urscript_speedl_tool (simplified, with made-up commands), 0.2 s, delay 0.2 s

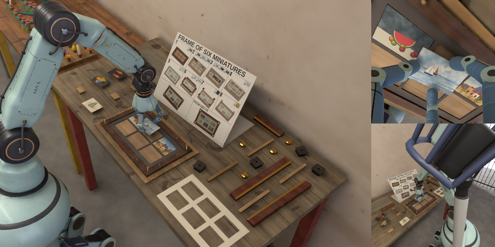R -140 1020 1076, -1 100 1, 71 2 -70, 50, tips 0 -29 146, 30 16 147, -31 17 147. Base. Camera 1075, 1 69 72, 100 -1 0

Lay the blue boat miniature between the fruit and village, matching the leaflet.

speedl(in_tool([0.002, 0.003, 0.010, -0.01, 0.03, 0.05]), a=5)
rq_move(192)
set_thumb([0.000, 0.000, 0.000])
set_index([0.000, 0.000, 0.000])
set_middle([0.000, 0.000, 0.000])
set_base([0.000, 0.000, 0.00])
